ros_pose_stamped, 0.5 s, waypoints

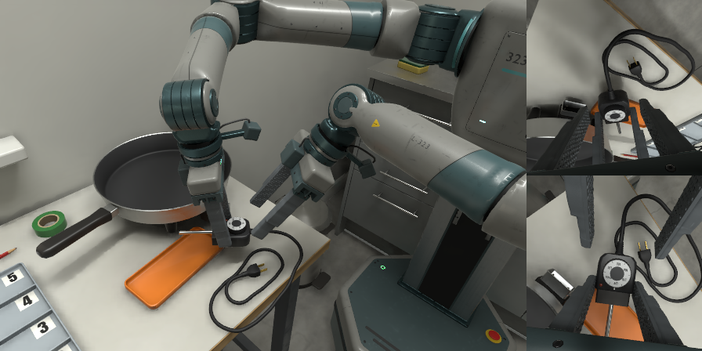R 607 -336 74, -12 12 -99, 69 73 0, 54. L 561 -289 108, 40 -39 -83, 69 72 0, 74. Camera 923 33 562, -60 -53 -60, -68 73 4
right_pose: {position: {x: 0.6068, y: -0.3359, z: 0.0742}, orientation: {x: -0.368, y: -0.926, z: -0.034, w: 0.079}}
right_gripper: {position: 0.0542}
left_pose: {position: {x: 0.5608, y: -0.2894, z: 0.1080}, orientation: {x: 0.358, y: 0.887, z: -0.108, w: 0.271}}
left_gripper: {position: 0.0741}

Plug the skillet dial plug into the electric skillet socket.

right_pose: {position: {x: 0.6045, y: -0.3351, z: 0.0747}, orientation: {x: -0.381, y: -0.920, z: -0.035, w: 0.079}}
right_gripper: {position: 0.0442}
left_pose: {position: {x: 0.5623, y: -0.2912, z: 0.1031}, orientation: {x: 0.364, y: 0.882, z: -0.113, w: 0.277}}
